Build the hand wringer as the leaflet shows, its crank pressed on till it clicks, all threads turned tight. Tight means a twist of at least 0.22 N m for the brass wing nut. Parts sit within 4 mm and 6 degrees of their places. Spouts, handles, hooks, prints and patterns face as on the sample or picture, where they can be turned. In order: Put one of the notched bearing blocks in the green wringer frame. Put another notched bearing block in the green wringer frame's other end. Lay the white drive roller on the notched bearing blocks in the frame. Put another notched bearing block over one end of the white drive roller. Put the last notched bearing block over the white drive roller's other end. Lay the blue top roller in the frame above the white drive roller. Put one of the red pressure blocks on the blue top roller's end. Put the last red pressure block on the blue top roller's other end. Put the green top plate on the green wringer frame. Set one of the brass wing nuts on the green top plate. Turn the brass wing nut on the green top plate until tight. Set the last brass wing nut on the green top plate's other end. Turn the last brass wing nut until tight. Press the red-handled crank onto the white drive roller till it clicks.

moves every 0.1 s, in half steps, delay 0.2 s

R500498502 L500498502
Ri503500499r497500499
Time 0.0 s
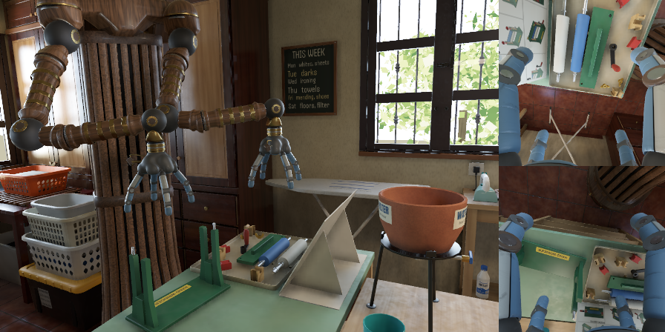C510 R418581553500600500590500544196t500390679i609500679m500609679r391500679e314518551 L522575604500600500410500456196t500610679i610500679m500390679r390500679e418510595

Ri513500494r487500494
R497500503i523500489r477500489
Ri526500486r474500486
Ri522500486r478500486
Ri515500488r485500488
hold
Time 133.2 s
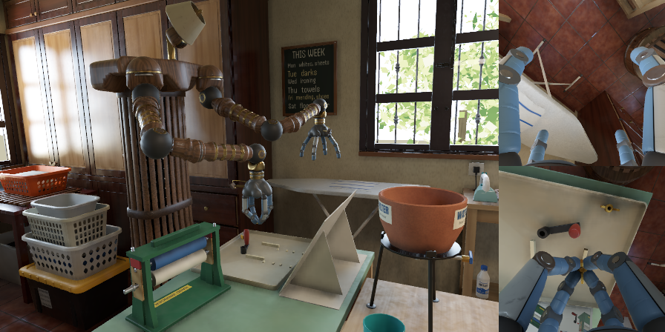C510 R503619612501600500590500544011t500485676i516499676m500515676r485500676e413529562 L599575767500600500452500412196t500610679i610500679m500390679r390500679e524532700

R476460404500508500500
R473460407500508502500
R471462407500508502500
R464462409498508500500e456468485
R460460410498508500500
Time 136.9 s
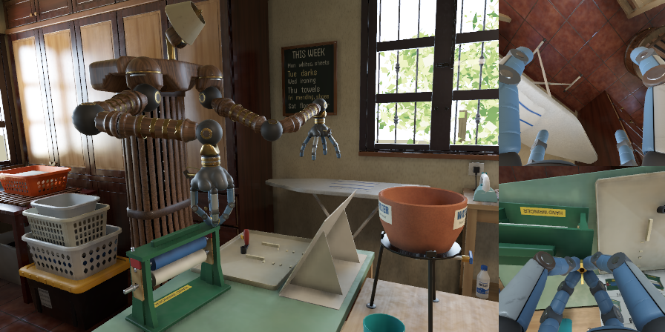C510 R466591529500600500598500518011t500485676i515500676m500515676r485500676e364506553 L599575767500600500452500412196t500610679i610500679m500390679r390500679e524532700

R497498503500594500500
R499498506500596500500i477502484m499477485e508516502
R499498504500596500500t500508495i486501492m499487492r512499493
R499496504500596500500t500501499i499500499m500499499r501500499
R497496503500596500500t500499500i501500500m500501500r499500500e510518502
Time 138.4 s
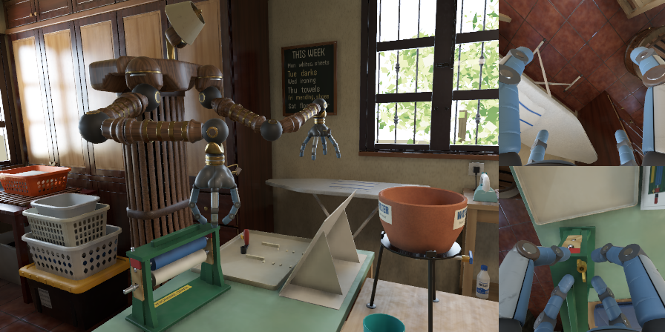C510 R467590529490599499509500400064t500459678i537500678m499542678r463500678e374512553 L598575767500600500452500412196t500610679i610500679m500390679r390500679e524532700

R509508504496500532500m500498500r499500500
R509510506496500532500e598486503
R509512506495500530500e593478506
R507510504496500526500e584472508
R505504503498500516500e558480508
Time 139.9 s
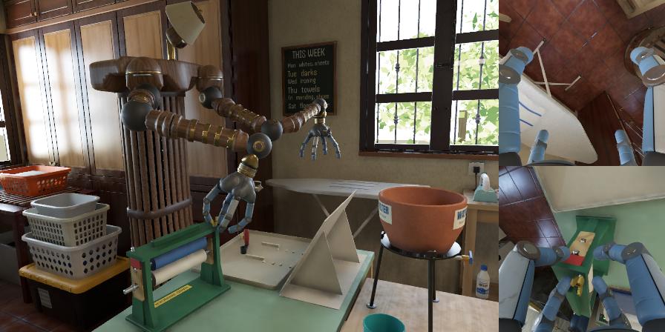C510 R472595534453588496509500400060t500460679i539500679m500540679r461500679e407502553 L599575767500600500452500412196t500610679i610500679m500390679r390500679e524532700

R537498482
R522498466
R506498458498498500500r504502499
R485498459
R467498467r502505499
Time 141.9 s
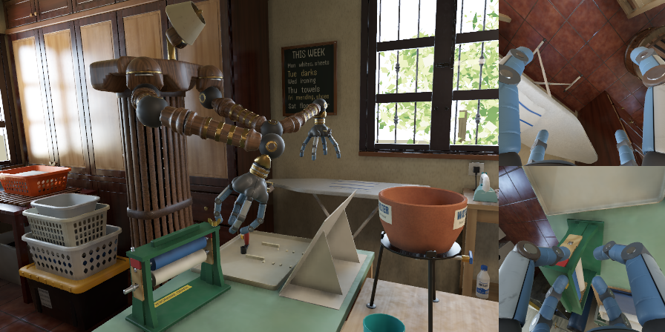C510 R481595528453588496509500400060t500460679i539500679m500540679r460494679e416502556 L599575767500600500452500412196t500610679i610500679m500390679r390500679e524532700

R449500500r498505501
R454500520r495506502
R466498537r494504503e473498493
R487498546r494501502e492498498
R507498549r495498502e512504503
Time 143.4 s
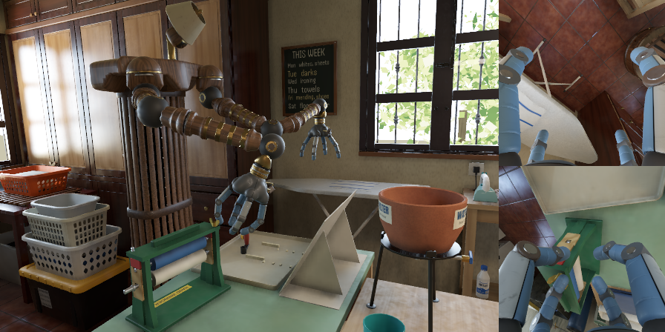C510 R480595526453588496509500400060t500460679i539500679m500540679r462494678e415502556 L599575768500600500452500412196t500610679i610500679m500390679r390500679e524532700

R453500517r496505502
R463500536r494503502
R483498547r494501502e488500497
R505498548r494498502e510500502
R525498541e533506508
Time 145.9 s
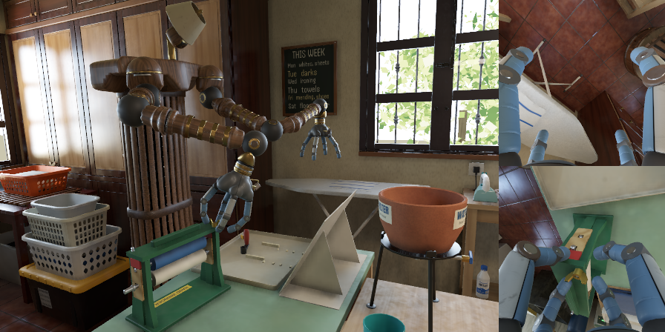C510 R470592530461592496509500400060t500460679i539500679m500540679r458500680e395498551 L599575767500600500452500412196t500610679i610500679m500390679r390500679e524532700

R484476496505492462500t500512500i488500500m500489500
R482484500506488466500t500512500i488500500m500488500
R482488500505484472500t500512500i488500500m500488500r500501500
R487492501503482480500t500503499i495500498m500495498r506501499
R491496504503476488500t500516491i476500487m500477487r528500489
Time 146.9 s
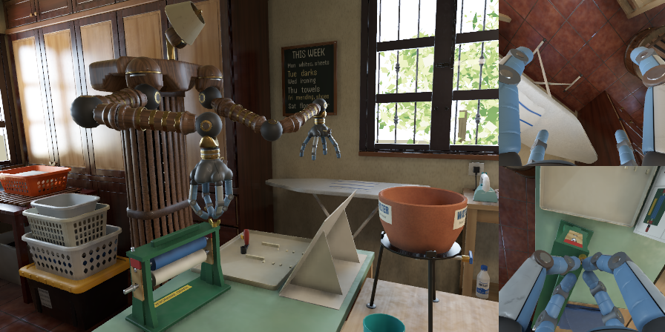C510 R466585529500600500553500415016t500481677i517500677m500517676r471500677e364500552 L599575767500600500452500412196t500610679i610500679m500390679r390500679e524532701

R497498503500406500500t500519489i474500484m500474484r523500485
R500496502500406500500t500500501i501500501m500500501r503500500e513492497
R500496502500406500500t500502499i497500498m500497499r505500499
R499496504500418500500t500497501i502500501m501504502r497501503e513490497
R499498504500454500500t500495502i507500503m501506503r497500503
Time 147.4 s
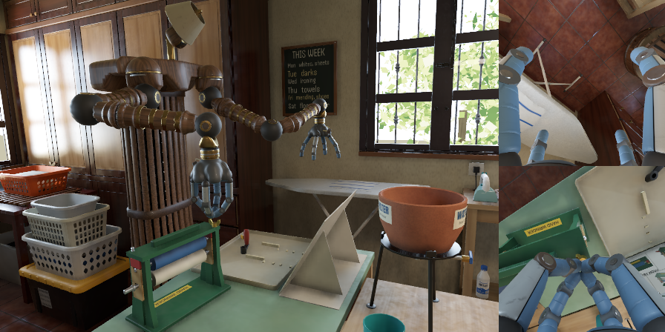C510 R466585529500600500600500497007t500486676i512500675m499512675r484500674e364497552 L598575767500600500452500412196t500610679i610500679m500390679r390500679e524532700

R499498504r496500504
R499498504498498500500
hold
hold
R497516503
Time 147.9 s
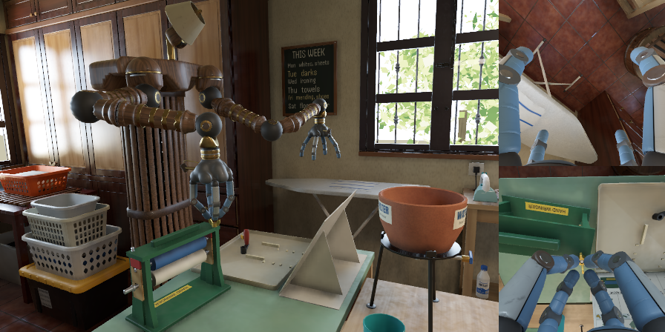C510 R466585529500600500596500526019t500480679i519500678m500519678r480500679e365496551 L599575767500600500452500412196t500610679i610500679m500390679r390500679e524532700

R497532503500506500500
R497524503500534500500
R500506502500564500500e508510500
R499498504500576500500
R499498504500578500500m498501500
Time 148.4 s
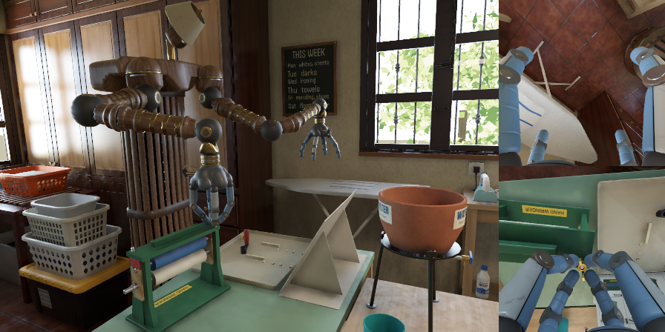C510 R466590529500600500599500516020t500480679i520500678m501519678r480500679e365500552 L599575767500600500452500412196t500610679i610500679m500390679r390500679e524532700

R499498504500580500500t500501500e508510500
R500498502500580500500m497500500
R500498502500576500500m496500500
R500498502500574500500e510514500
R498498501498570500500t500501499m495500500
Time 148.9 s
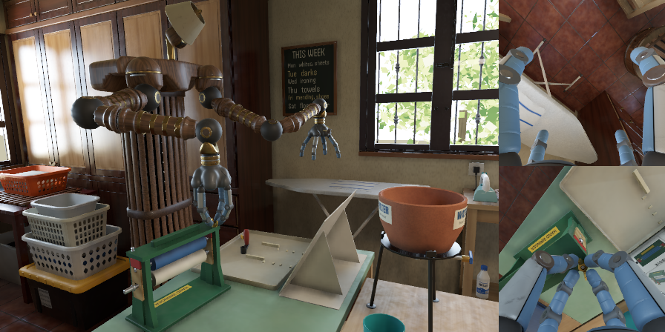C510 R466590529500600500580500439021t500480679i520500678m502520679r480500679e364503552 L599575767500600500452500412196t500610679i610500679m500390679r390500679e524532700

R498498501498566500500m494500501
R498498501500562500500t500502499e508508500
R498498501500556500500m492499500
R498498501500552500500
R498498501500548500500m490499500
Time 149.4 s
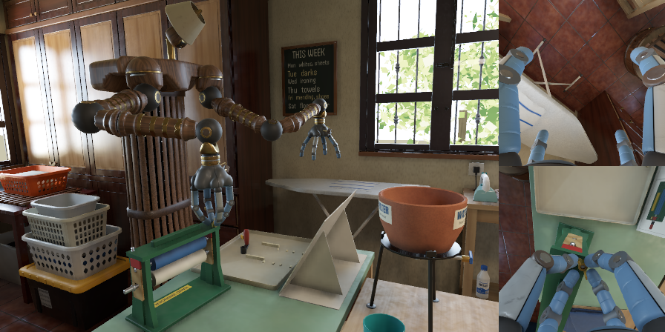C510 R466590529500600500534500406022t500479679i520500678m504520679r480500679e364505553 L599575767500600500452500412196t500610679i610500679m500390679r390500679e524532700

R498498501500544500500t500504498e511504498
R500498502500540500500
R500498502498536500500m488499499
R500500502498534500500t500505497m487499499
R500500502500530500500t500506497m486499499
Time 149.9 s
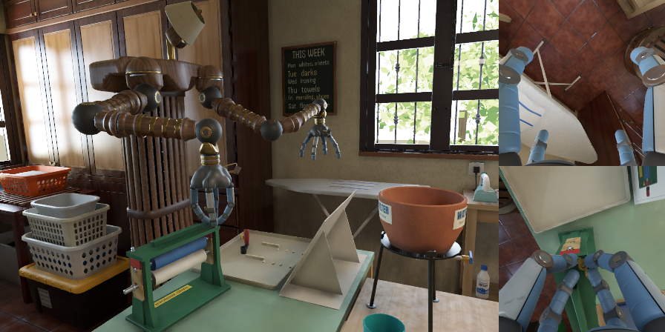C510 R466590529500600500489500401023t500478680i520500678m506520679r480500679e364507553 L598575767500600500452500412196t500610679i610500679m500390679r390500679e524532700

R500498502500526500500
R500498500500516500500t500507497
Rm480498499
Rm479498499
Rt500508496m478498498
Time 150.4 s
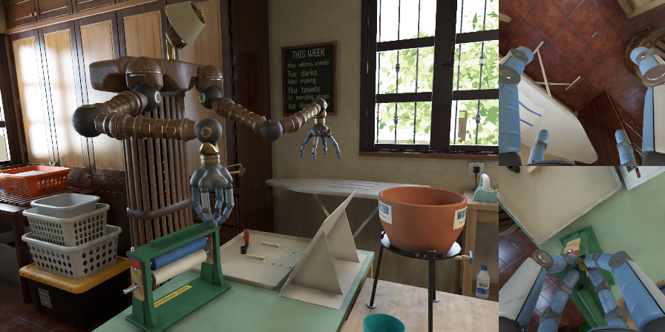C510 R465590529500600500470500405023t500478680i520500678m508520679r480500679e364508553 L599575767500600500452500412196t500610679i610500679m500390679r390500679e524532700

R498498500498498500500t500505496i503500500m480501498r497500500
R498498500498464500500t500501496i506500500m479505498r494500500e509488496
R498494501500436500500t500500497m479506498
R496474507500450500500t500499498m479506499
R493456519500476500500t500499500m484504499
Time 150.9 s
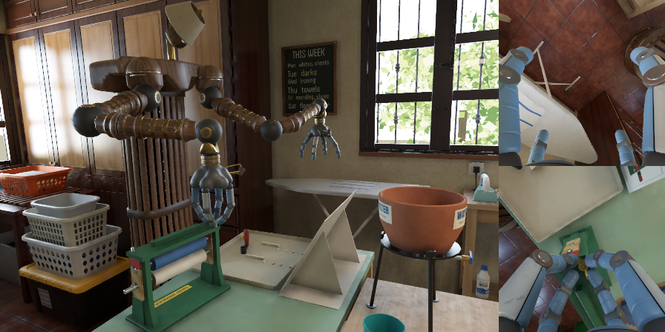C510 R466590529500600500488500401025t500478677i523500678m500523678r477500679e364506553 L599575767500600500452500412196t500610679i610500679m500390679r390500679e524532700

R492458543500480500500t500497502m496500499e497476497
R491474564500472500500i498500500m512499501r503500500e494480499
R492500578500466500500t500501502i496500500m516496502r504500500
R492520584500462500500m514496501
R493532589502462500500m507496500
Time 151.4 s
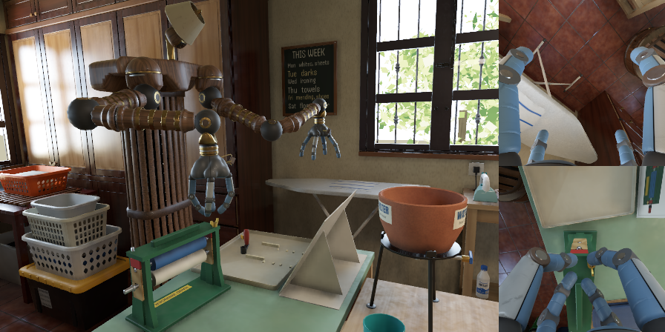C510 R464583537500600500515500401032t500476678i525500678m486528677r475500679e361502553 L598575767500600500452500412196t500610679i610500679m500390679r390500679e524532700

R494534587502462500500t500502499i496500498m502496498r504500498e506516501
R494534587502462500500t500506496i490500495m501490495r510500495
R496534585500462500500t500500501i500500501m500499500r499500500
R502536587500462500500t500498501m500501502r497500502
R504536585500462500500t500497502e532516497
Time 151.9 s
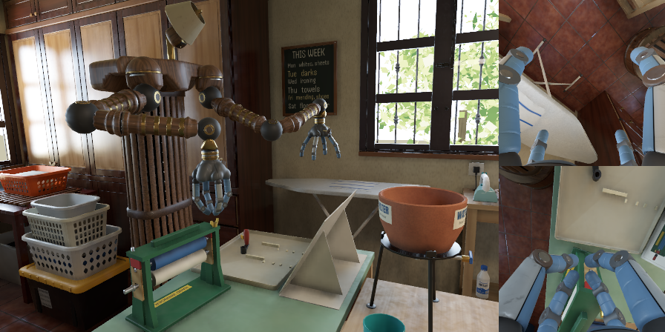C510 R463591560500600500549500413022t500480677i519500677m500521677r481500677e359505554 L599575767500600500452500412196t500610679i610500679m500390679r390500679e524532700

R508536586502462500500
R511534585502462500500
R513534583500462500500
R515534582500462500500
R517536582500462500500e564518499
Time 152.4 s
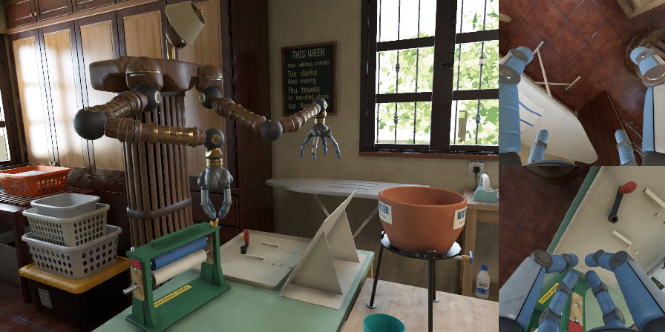C510 R464601582500600500577500436024t500478679i521500679m500522679r479500679e366511553 L599575767500600500452500412196t500610679i610500679m500390679r390500679e524532700

R520536581500462500500
R524534580500462500500
R528534581500462500500
R530536581500462500500
R535536578500462500500e587522513
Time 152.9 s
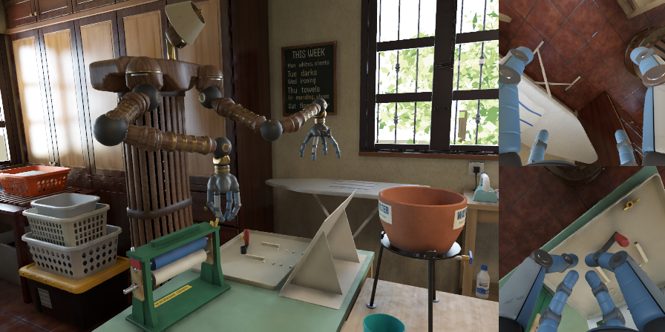C510 R470612606500600499596500471024t500478679i521500679m500522679r479500679e386518554 L599575767500600500452500412196t500610679i610500679m500390679r390500679e524532700

R537536579502462500500e590520518
R537536577500462500500e589524523
R537538577500462498500e586526529
R534542572500464498500e581526532
R526542554500474498500e563524529
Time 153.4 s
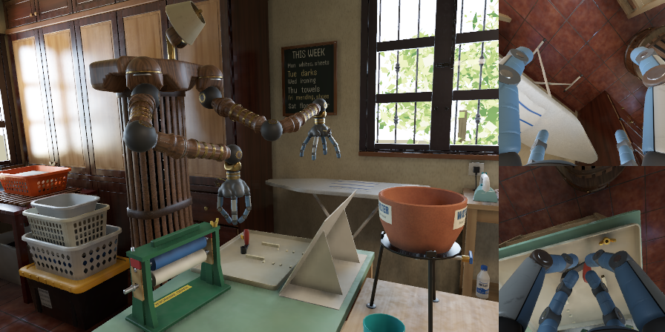C510 R480623627500600499600501508024t500478679i521500679m500522679r479500679e410525560 L599575767500600500452500412196t500610679i610500679m500390679r390500679e524532700

R515536530500484500500
R505520514
hold
hold
R498498500500500498500
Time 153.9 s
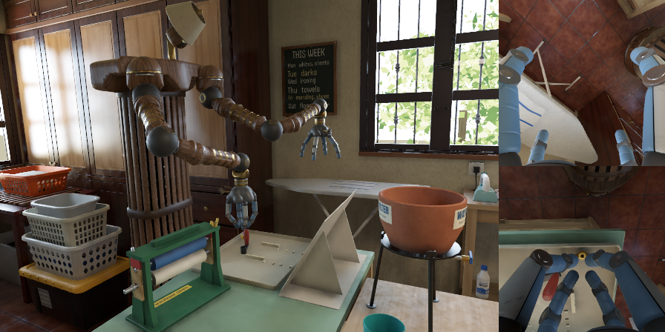C510 R486632637499600499597501525024t500478679i521500679m500522679r479500679e419529564 L599575768500600500452500412196t500610679i610500679m500390679r390500679e524532700

hold
R500500502t500497500i503500500m500502500r497500500
R511510505t500496500i505500500m500504500r495500500
R523524506500498500500r496500500
R529536507
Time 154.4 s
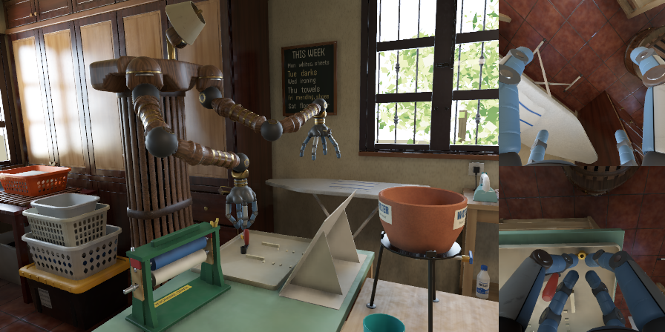C510 R486632637500600500597500525026t500477679i522500679m500523679r478500679e420530565 L599575768500600500452500412196t500610679i610500679m500390679r390500679e524532700

R527542507500498500500
R515534506
R506522501
R507510504
R516508504
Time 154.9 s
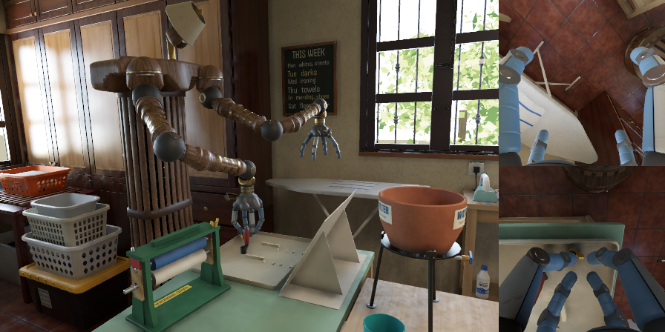C510 R493641638499600500596501526031t500475678i526500679m500526679r474500679e424534569 L599575768500600500452500412196t500610679i610500679m500390679r390500679e524532700

R523508506
R525508506
R525508506t500501501
R521506505e515500508
R506492501
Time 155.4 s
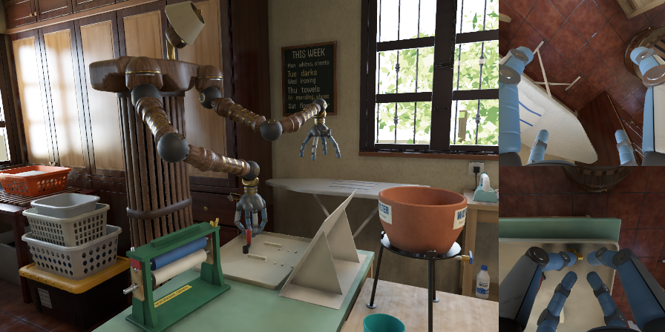C510 R496641639498600499596502526033t500473679i526500679m500526679r474500679e428535571 L599575767500600500452500412196t500610679i610500679m500390679r390500679e524532700

R490478498
R473476493
R463484491
R473494493
R490496498
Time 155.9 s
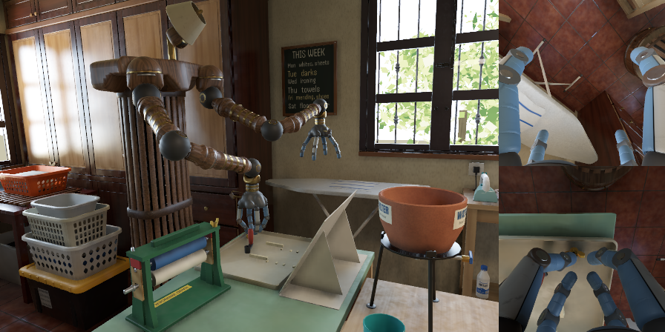C510 R496638639500600499596500526032t500474679i526500679m500526679r474500679e426533569 L599575768500600500452500412196t500610679i610500679m500390679r390500679e524532700

hold
hold
hold
hold
R496500499
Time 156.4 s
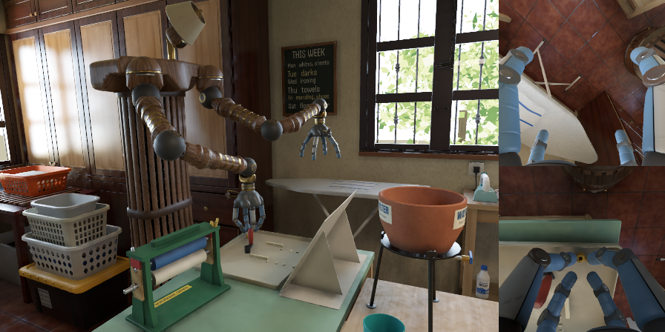C510 R494637638500600500596500526032t500474679i526500679m500526679r474500679e425532568 L599575768500600500452500412196t500610679i610500679m500390679r390500679e524532700

hold
hold
R498498500
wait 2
R494516501500498500500t500502499i499500499m500499499r501500499
R492532500500496500500t500507497i491500496m500492496r508500496
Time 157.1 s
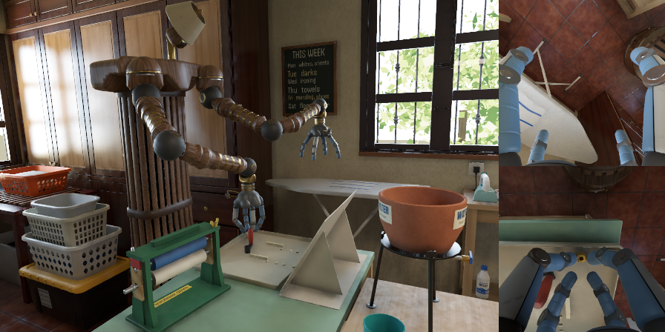C510 R494637638500600500596500526032t500474679i526500679m500526679r474500679e424532568 L599575768500600500452500412196t500610679i610500679m500390679r390500679e524532700

R492534500500496500500t500503499i498500500m500498500r502500500
R496526501t500503498i495500498m500496498r504500498
Rt500509496i487500494m500487494r513500494
R498504501t500516491i479499487m500476486r524500486
Rt500515491i480499487m500478486r522500486
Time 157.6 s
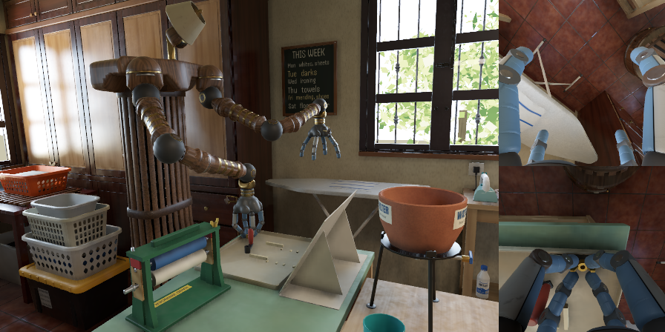C510 R493644638500600500596500529024t500479678i519501676m500522677r478500677e424535569 L599575768500600500452500412196t500610679i610500679m500390679r390500679e524532700

Rt500508496i489500494m500490495r512500493
Rt500508496i489500494m500490495r513499493
R498496500t500508495i488500493m500490494r513499492
R496478499t500511493i485499490m500486491r516499490e506482493
R495452497r517499490
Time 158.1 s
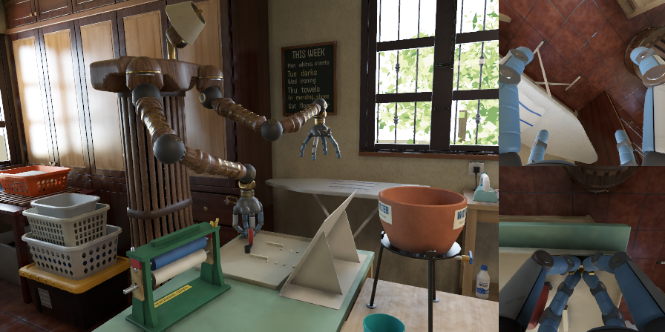C510 R493644638500600500596500529012t500484676i515500674m500515674r484500675e424536569 L599575768500600500452500412196t500610679i610500679m500390679r390500679e524532700

R487426487500496500500i484499490
R474414471500490500500t500512493i483500489m499484490r519499488
R457426449500484500500e453432456
R443446431502478500500
R437460421501476502500
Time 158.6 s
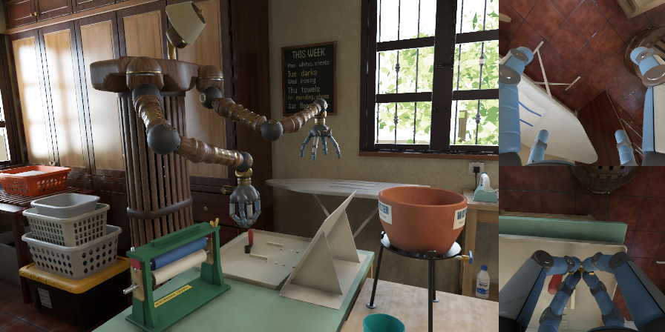C510 R487627631501600499594500535011t500484675i514500674m500514674r484500675e418522561 L599575768500600500452500412196t500610679i610500679m500390679r390500679e524532700

R434468416500476502500
R436470415500474500500e419432470
R438470415500474502500e424428476
R438468415500474502500e424432484
R440468416500474502500e421432487
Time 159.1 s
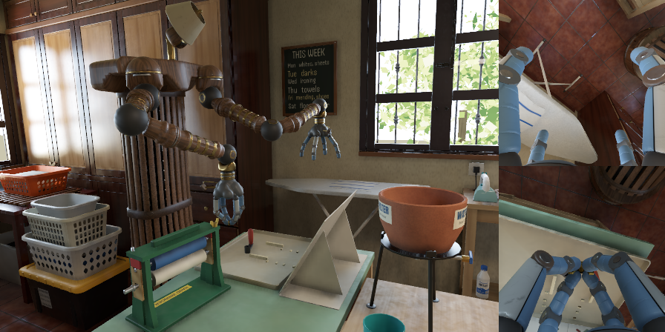C510 R470617608500600500582500557011t500484675i514501674m500514674r484500675e394504552 L599575767500600500452500412196t500610679i610500679m500390679r390500679e524532700

R442468414500474500500e423434494
R444468415500476500500e431432498
R445468413500476502500
R445470411500474502500
R447470411500474500500
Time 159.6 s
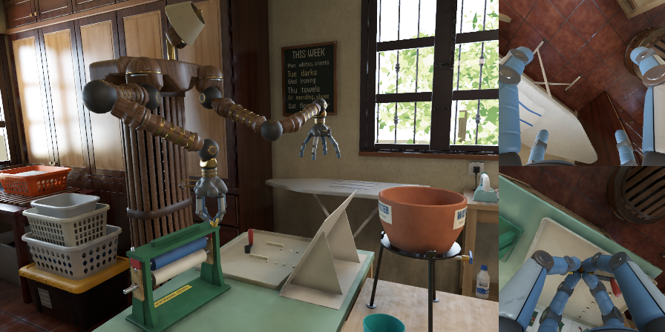C510 R456610587500600500568500573011t500484675i514501674m500514674r484500675e375489550 L599575767500600500452500412196t500610679i610500679m500390679r390500679e524532700

R450468410498474500500e443448513
R452466410498474501500t500513492i483498489m500485490r519498487e454452514
R454468411498474501500e457460514
R454468411500474500500e461466515
R456468409500474500500
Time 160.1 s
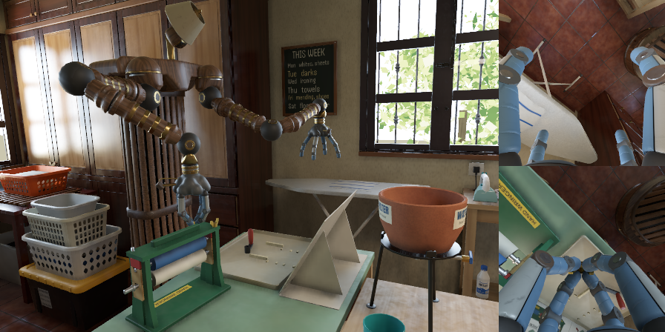C510 R441601559500600500546500589011t500484675i514500674m500514674r484500674e355472554 L598575767500600500452500412196t500610679i610500679m500390679r390500679e524532700

R457466405498474500500
R456468407498474500500
R459468406500474502500e480494507
R463468407500474502500e491496504
R465468405498474500500e493500502
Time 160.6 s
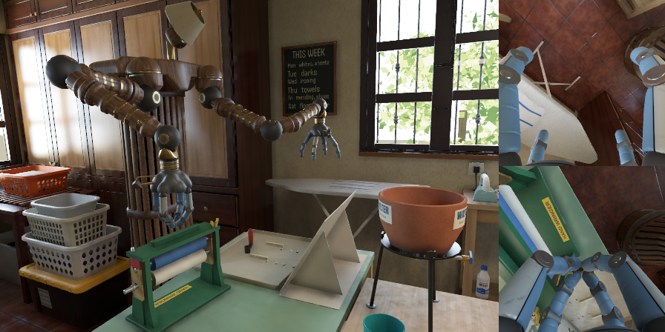C510 R429593533500600500523500597011t500484675i514500674m500514674r485500674e344467559 L598575767500600500452500412196t500610679i610500679m500390679r390500679e524532700

R463468405498474500500e494510501
R465466405498474501500e499516498
R467468406498474501500e508518494
R468470404498476500500e514518491
R471472405498476500500e521520489
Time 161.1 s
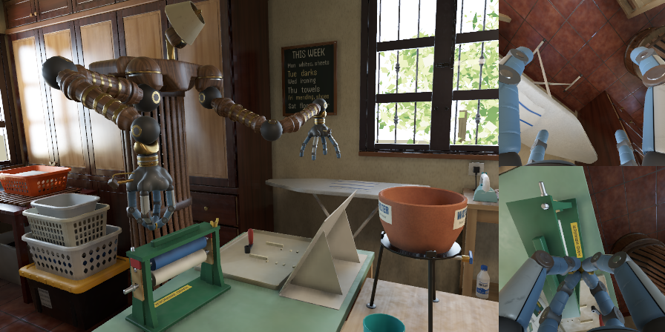C510 R421585508500600500501500600011t500484675i514500674m500514674r485500674e341468559 L598575767500600500452500412196t500610679i610500679m500390679r390500679e524532701

R473490413498478500500e528532484
R480510429498480501500e533544481
R487530458498488501500m500486492r519498488e528544484
R495536485498494501500e521532491
R498524500e514522493
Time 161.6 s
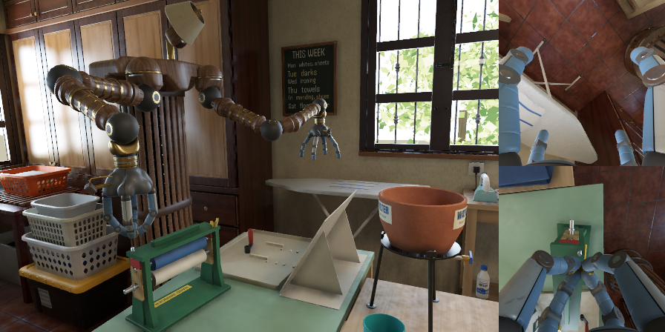C510 R414583485500600501481499598011t500484675i514500674m500514674r485500674e346475557 L599575767500600500452500412196t500610679i610500679m500390679r390500679e524532701

R499504504498500500500e509508496
hold
hold
hold
hold
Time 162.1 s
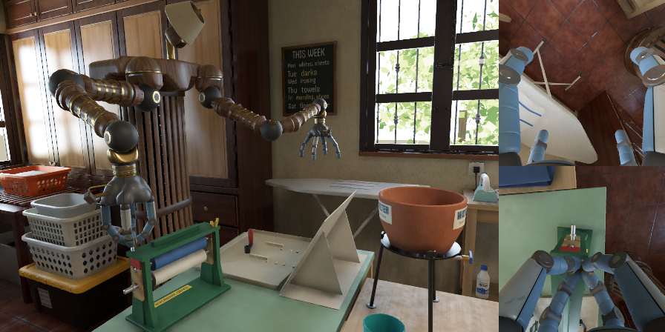C510 R414588484500600500479500598011t500484675i514500674m500514674r485500674e347479556 L598575767500600500452500412196t500610679i610500679m500390679r390500679e524532701

hold
R501498504
hold
hold
R499496504
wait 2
R499498506
R498502508
R499508506
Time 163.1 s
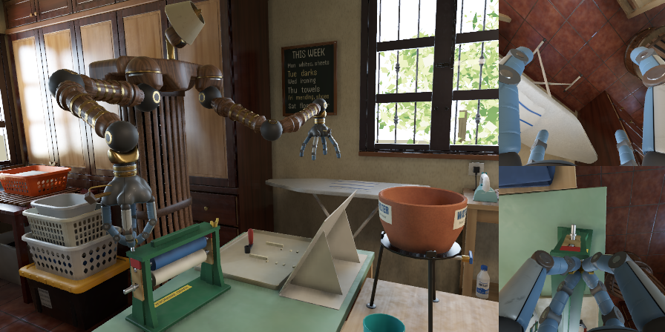C510 R414588484500600500479500598011t500484675i514500674m500514674r485500674e347479556 L599575767500600500452500412196t500610679i610500679m500390679r390500679e524532701

R499510504
R499512504
R499508504
Rt500506496i489501493m500489493r511500493
R499510504t500502499i495501497m500495497r506501497
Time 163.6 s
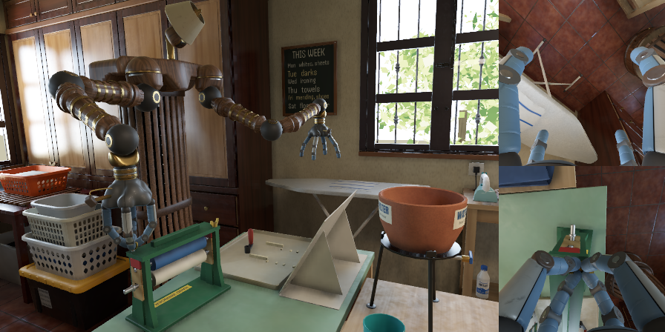C510 R414590484500600500479500598006t500487674i512499673m500512673r487500673e347480556 L599575767500600500452500412196t500610679i610500679m500390679r390500679e524531701

Rt500499501i500501500m500501500r501501500
Rt500495503i505501503m500506503r495500503
R499510506500522500500e515494495
R499510506500560500500e519482496
R499508506500586500500e520488494
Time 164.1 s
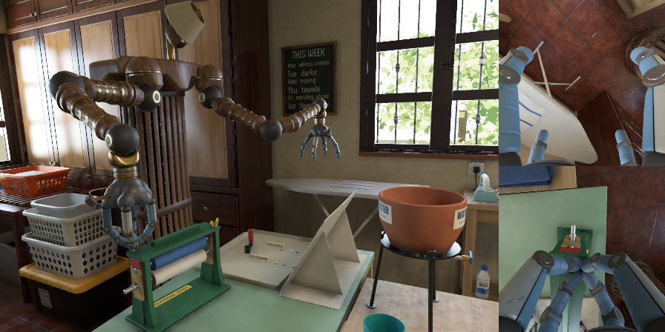C510 R414590484500600499486501599014t500483676i513499673m500516674r486500673e348479556 L598575767500600500452500412196t500610679i610500679m500390679r390500679e524532700

R499504504500594500500t500501500r500499500e517490496
R499496504500596500500t500502499i498502499m500498499r503499499e519484496
R499492504500596498500t500497500i503502500m500503500r498499500e526478494
R499492506500598500500t500487502i513501502m500513502r487499502e526478496
R499492504500600500500t500479503i521501504m500521504r480499503e524484495
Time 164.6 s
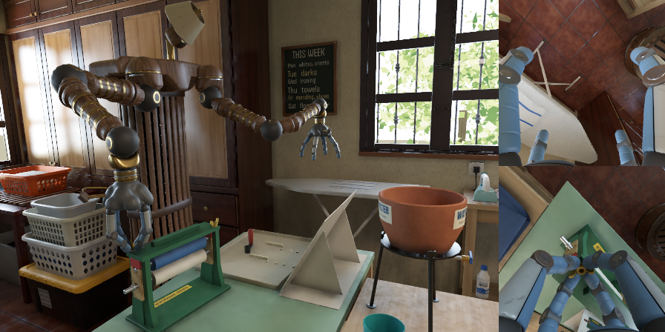C510 R414591484500600500566500575016t500482676i517499675m500517675r481501676e351473555 L599575767500600500452500412196t500610679i610500679m500390679r390500679e524532701

R499496504500600500500t500482502i520501503m500519503r481498502e524488495
R498494501500578500500i514501502r484498502
R499492504500536500500i506501501m500506501r494500501
R497494503501508496500i501500500r499500500e492516500
R493496502500500490500m500501500
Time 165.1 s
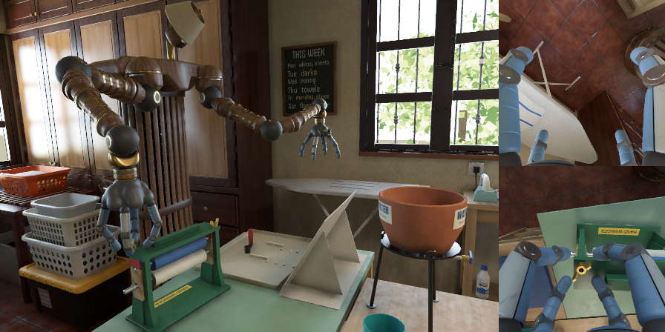C510 R414590484500600500599500512059t500460679i540500679m500539679r458500679e354469555 L599575767500600500452500412196t500610679i610500679m500390679r390500679e524532701

R487500501502500484500
R489502502503498478500
R487506501503498472500
R489508504504500468500
R489508504504500468500
